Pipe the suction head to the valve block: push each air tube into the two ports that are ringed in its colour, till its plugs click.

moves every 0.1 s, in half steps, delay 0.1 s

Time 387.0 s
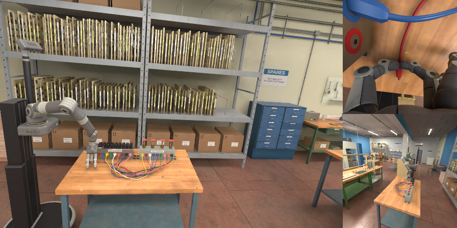C513 R338724652497600495534496406000t500487659i530621660m500509662r470622659e321580594

Ri500492506m500475482r500492506
Ri500492505r500492506
R500496500i500492505r500492505
R500478500i500492505r500492505
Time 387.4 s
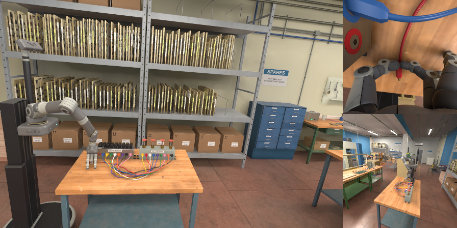C513 R338724652497600495534496406000t500487659i530612667m500509662r470612667e321580594

R500460500i500492505r500493504
R500456500i500492505r500493504
R500462500i500491504r500494503
R500478500i500493503r500495502
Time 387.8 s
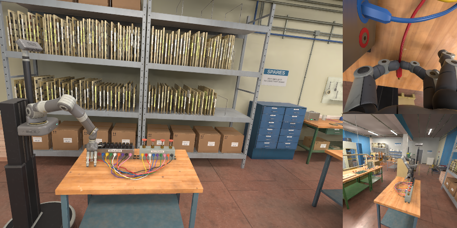C513 R338717652497600495534496406000t500487659i530602673m500509662r470603673e319573594

Ri500495502r500496502
Rr500496502
R500500500r500496502
Rr500497501
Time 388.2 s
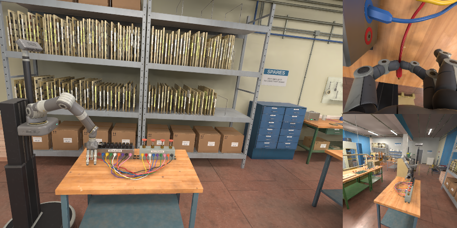C513 R338714652497600495534496406000t500487659i530595676m500509662r470597675e318571594

R500498500
R502480496500504502500e490490490
R504456488500510502500e478474481
R507452472502520500500e467462471
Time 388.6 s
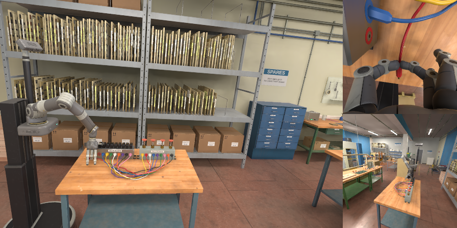C513 R338713651496600495533496406000t500487659i530595676m500509662r470594677e317570593

R511462456506530500500
R515470448506534500500
R517474446506536500500
R515476448506538500500
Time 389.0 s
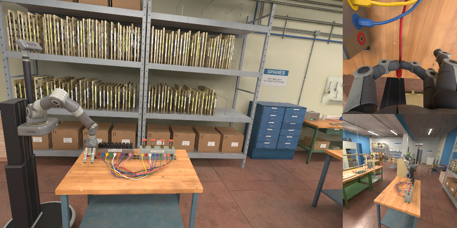C513 R340704643496600498514499401000t500487659i530595676m500509662r470594676e309563586

R513476448506538500500
R513474448506536500500
R515476450506536498500
R515476450504536498500e461484469
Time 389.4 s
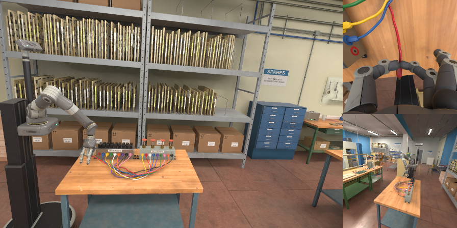C513 R344698632496600505485504401000t500487659i530595676m500509662r470594676e300558578

R513478454504536498500
R513484462506536498500
R513488470506536496500
R511492480504536496500
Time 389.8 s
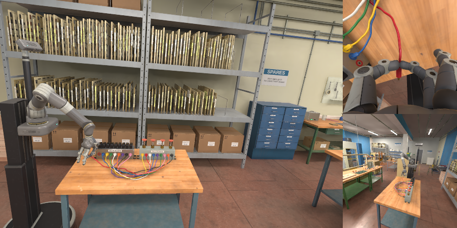C513 R347693622499600509458508410000t500487659i530595676m500509662r470594676e292555573

R508496488504536496500
R508502498504536496500
R508508506502536496500
R508512514502536494500
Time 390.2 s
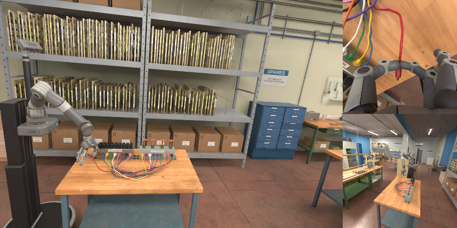C513 R349693619506599512435513425000t500487659i530595676m500509662r470594676e290551573

R507516524502536494500
R505520532502536494500
R505522536502536494500
R503522534502534494500e538482575
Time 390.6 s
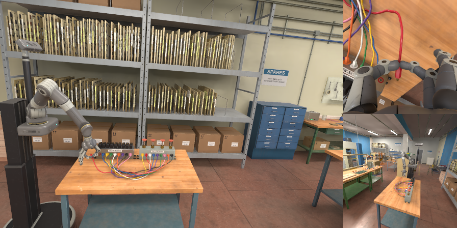C513 R351696624513598512417517447000t500487659i530595676m500509662r470594676e296547584

R503518532500530496500e534488571
R501518530500526496500e534488583
R501518532500520496500e532492583
R499518538500516498500e527502555
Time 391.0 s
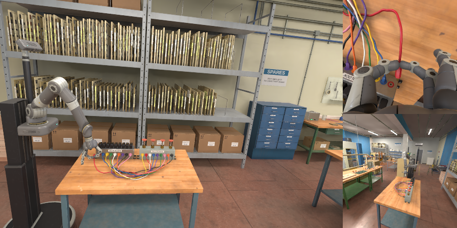C513 R352701631519598509408521467000t500487659i530595676m500509662r470594676e304544601

R497518538500516498500e522518513
R499520534500514498500e517532480
R499522542500514498500e520536483
R497526558500512498500e528540499
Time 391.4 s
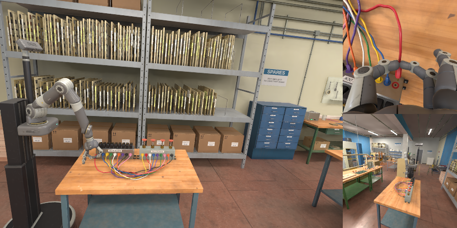C513 R351705639521597507405522478000t500487659i530595676m500509662r470594676e309548605

R494528564500508498500e532540509
R493524554500506498500
R495516534
R498506514
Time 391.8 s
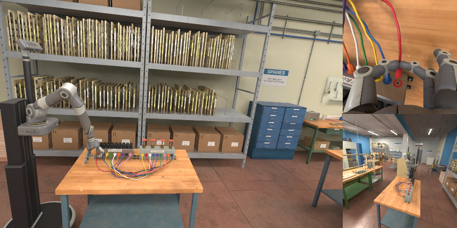C513 R350711652523597506404523485000t500487659i530595676m500509662r470594676e315556607

hold
hold
hold
hold
R500500504498502500500
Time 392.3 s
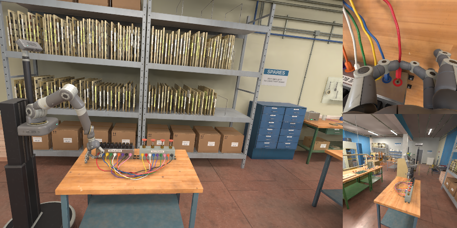C513 R350712653523597506404524485000t500487659i530595676m500509662r470594676e316557607

R500500506494504498500
R500502508492504498500
R498502508492504498500
R500500508492504498500
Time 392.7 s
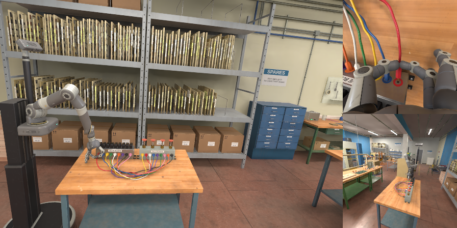C513 R350712654524597502404524486000t500487659i530595676m500509662r470594676e317557610

R500500506492504500500
R500500508
R498500510498502500500
R498500510
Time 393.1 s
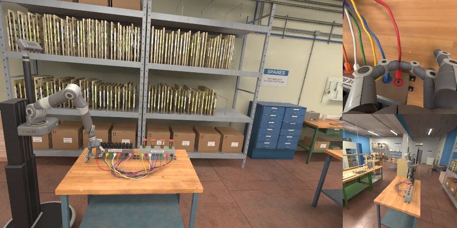C513 R350712656525597496404524487000t500487659i530595676m500509662r470594676e319557615

R498500508
R498500508
R498500508
R500500506
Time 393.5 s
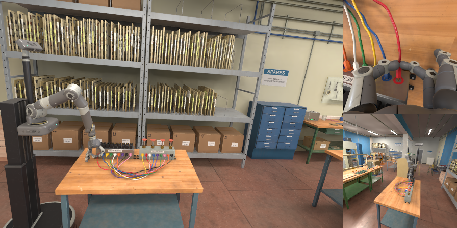C513 R349712658525597496404524488000t500487659i530595676m500509662r470594676e319558617

hold
hold
hold
R498494494
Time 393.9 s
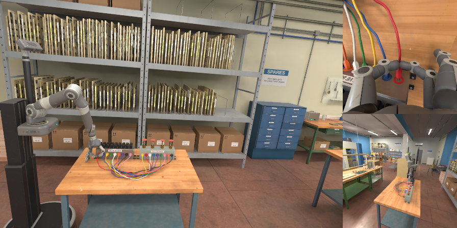C513 R350712658525597496404524488000t500487659i530595676m500509662r470594676e319558618

R496488486
R498490486
hold
R500500502
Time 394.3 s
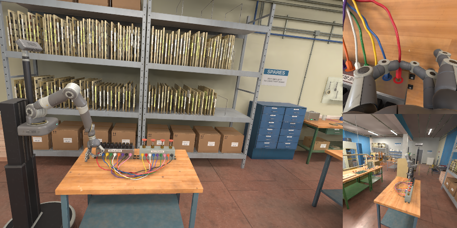C513 R349711656525597496404524488000t500487659i530595676m500509662r470594676e318556616

R500500506
R498500508
R498500508
R500500508
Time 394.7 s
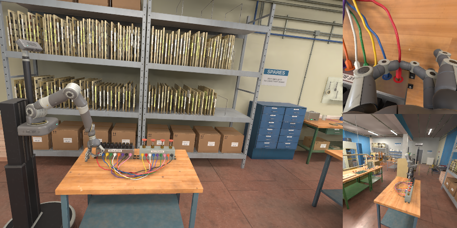C513 R349711657525597496404524488000t500487659i530595676m500509662r470594676e318556617

R500500510
Rt500514491m500476484
Rt500512492i500502499m500479486r500502499
Rt500510494i500504498m500483489r500505498
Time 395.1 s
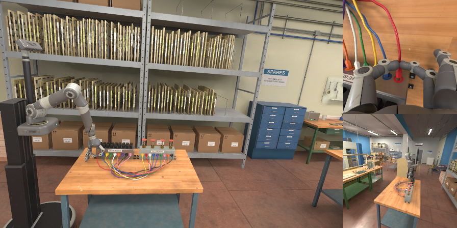C513 R349711658525597496404524488000t500487659i530595676m500509662r470594676e318556618

Rt500508495i500507497m500487492r500508496
Rt500506497i500510495m500490495r500510495
R498502514506496500500t500504497i500511494m500492495r500511494
R497502520510496500500i500511494r500511494
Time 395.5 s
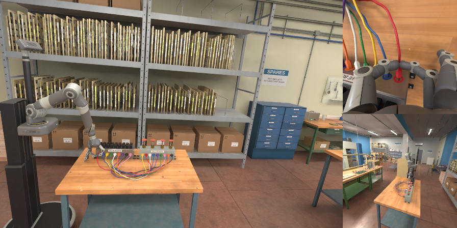C513 R349711658525597496404524488000t500487659i530603672m500509662r470604672e318556618

R495502526510498502500i500509494m500492495r500509494
R493500534t500505497i500506496
R491498540r500503497e506504510
R489496546502496500500i500502498r500503498e506504514
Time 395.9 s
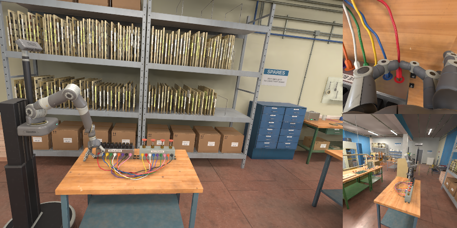C513 R350712658524597500404524489000t500486660i530614665m500507661r470614666e318557615

R487494552i500501499e506502520
R485494558e505502522
R483494558m500493496
Rt500507496m500492495r500499500
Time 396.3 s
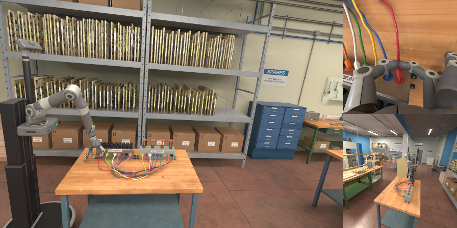C513 R350713658525597499404525489000t500486660i530615664m500507662r470616664e319558616

R483488544
R485486532
R487488522
R490492516
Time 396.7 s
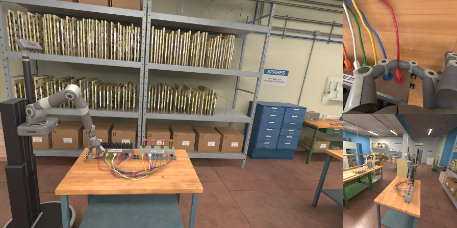C513 R350712658525597500404525488000t500486661i530616664m500506662r470615664e319558615

R492494512t500509495m500492495
R492496512i500499501m500491494r500499501
R494496510i500498501
Rt500509494i500498502m500490493r500498502
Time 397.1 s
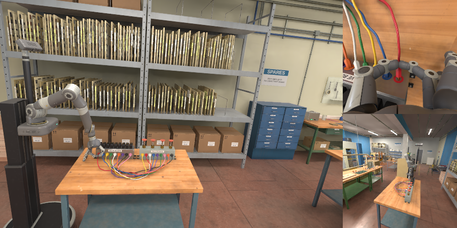C513 R349712658524597501404524488000t500486661i530615664m500506662r470615664e318557614

Ri500498502m500489493r500498502
Rt500510493i500498502r500497502
R496498512i500498501m500488492r500497502
R495500520t500511493m500487491r500497502
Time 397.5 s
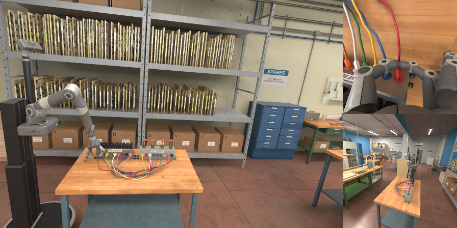C513 R349712658524597501404524488000t500486661i530613667m500506662r470612667e318557613

R493502528i500499500m500486491
R491500536t500512492i500497502m500486490r500498501
R489496544m500487491r500498501
R487494550t500509494i500498501m500490493r500499500
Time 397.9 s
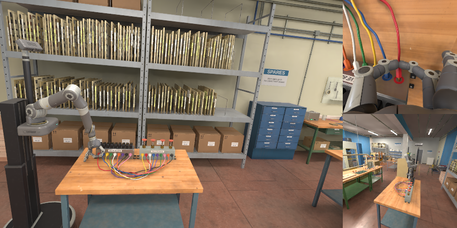C513 R350713658525597500404524488000t500487661i530610668m500506662r470609668e319558615

R485492560t500507495i500502499m500492495r500503498
R484490568t500508495i500504497r500505497
R482488574i500505497r500505497e503498524
R478486574i500504497m500491493r500504497e502498520
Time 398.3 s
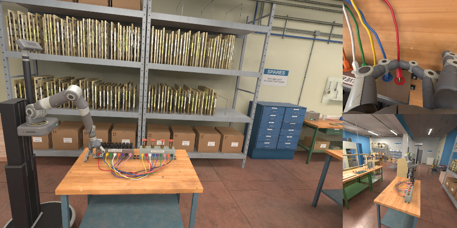C513 R350714661524597500404524489000t500488661i530612667m500506663r470612667e320559617

R491494526e500498508
R496498504t500507496m500490494r500501499e498498494
R498498488t500508495i500499500e496496486
R499500476i500498501m500489493r500499501e495496480
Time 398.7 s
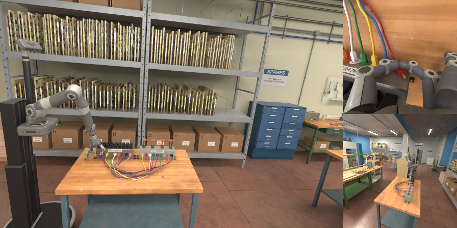C513 R348712665524597502404524487000t500488660i530615665m500506662r470615664e320559618

R501500468t500503498i500504498m500500498r500503498e493498480
R505500472i500507495r500506496e494498484
R502500486t500503498i500507494m500499498r500507495
Rt500506496i500503497m500492495r500503498
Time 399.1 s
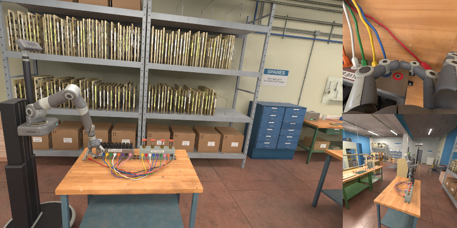C513 R349712660524597502404524487000t500489659i530618663m500509662r470620661e319558614

Rt500507495i500503498m500490493
Rt500508495i500502499m500489493r500497502
R500500502t500508495i500500499m500487492r500496503
Rt500506497i500491507m500491495r500492506
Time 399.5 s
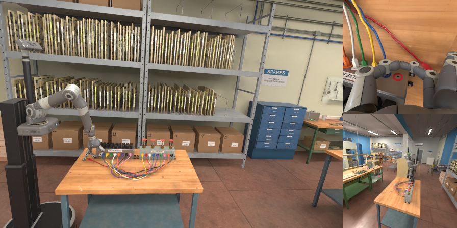C513 R349712660524597502404524487000t500490658i530619662m500508661r470619662e318558614

Rt500502499i500492506m500497498r500492506
Rt500501499i500499501r500492506
Ri500503497m500497498r500496503
R492492494500494502500t500500498i500505496m500499498r500500499
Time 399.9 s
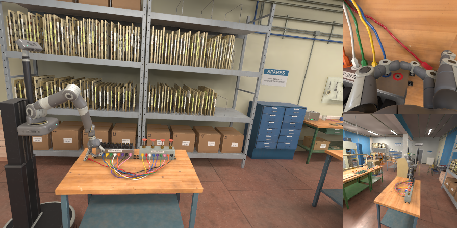C513 R349712660524597502404524487000t500490658i530611668m500509661r470611668e319558614

R480482481500486504500t500494499i500509493m500505499r500507494
R469468469500478506500t500489500i500509493m500510499r500512490
R457460461500470508500t500489501i500508494m500511500r500512491
R453458459500464508500t500493500i500506495m500507500
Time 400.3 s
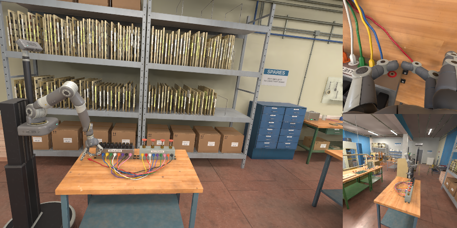C513 R344707655521598504406521475009t500483658i530618663m500515660r470618662e315552612

R453462463500462510500i500506495r500504497
R463470475498464510500e465452525
R472482493498466508500r500501499e480476501
R476494505496466510500m500499500e493500480
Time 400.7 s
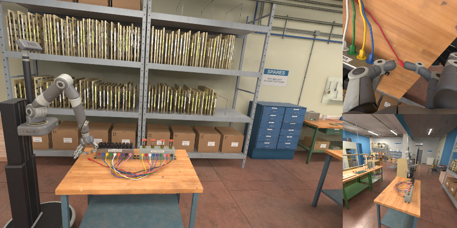C513 R334699649513599508415515449018t500478657i530623659m500520660r470624657e305539614

R482500516496464510500t500500501e505514472
R485504522496464510500t500501500
R485506526496464508500t500501500
R485506526496462508500t500501500
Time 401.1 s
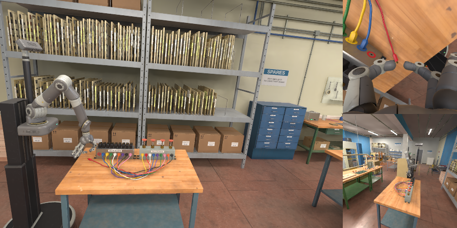C513 R330699652504600507431508428017t500478658i530623658m500519660r470625657e305541609

R487504526494464508500
R485504526494464506500
R485506526494464506500
R485504526494464506500
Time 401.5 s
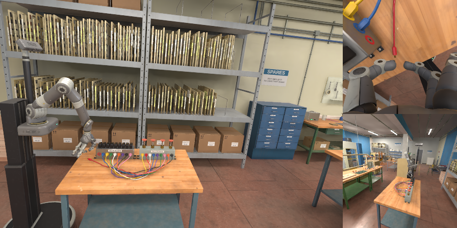C513 R327700658498600503454501411017t500479658i530623658m500519660r470625657e309546609

R487504524494466506500
R487504522494470504500
R492504518494478502500
R494502510496486502500
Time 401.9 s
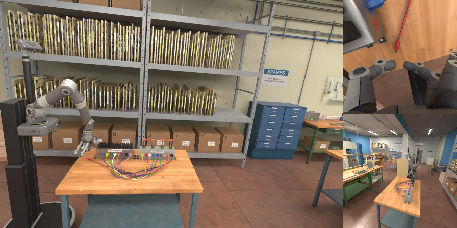C513 R324701663494600497477496403017t500479658i530623658m500519660r470625657e313549612

hold
hold
hold
hold
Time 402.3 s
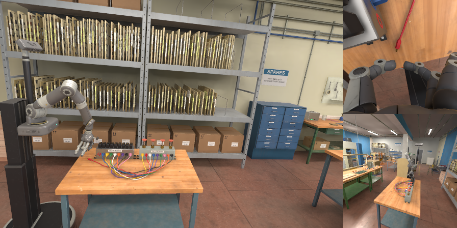C513 R323702663494600495481494402017t500479658i530623658m500519660r470625657e314550614

R506518500498502492500t500496500m500504500e508506518
R510538498494504486500e519514544
R514558500491506480500t500496500e528526571
R518570500489506478500
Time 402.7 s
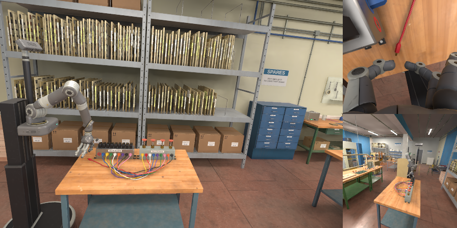C513 R325707663500600492478493403023t500476658i530623658m500522660r470625657e316552618

R510568500492504484500
R504556500
R500540498
R500528500
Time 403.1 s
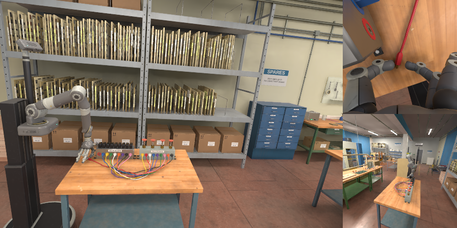C513 R327721663509599488475490404025t500475658i530623658m500523660r470625657e323562630

R500514502
hold
hold
R500500498t500506500m500496500
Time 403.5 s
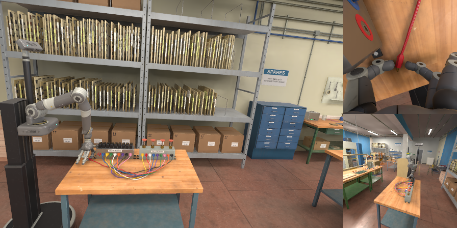C513 R327724663509599488475491404025t500475658i530623658m500523660r470625657e325566631

Rt500507500
Rm500495500
Rm500495500
R500500500t500503500m500495500
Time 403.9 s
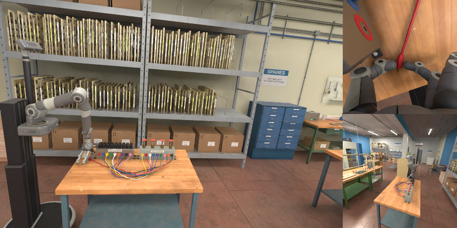C513 R327724663509599488475491404014t500481658i530623658m500518660r470625657e325566631

Rm500495500
Rt500503500m500495500
Rt500501498i500501499m500496498r500499501
Rt500502498i500499501m500495497r500496504
Rt500504497i500497502m500493496r500493506
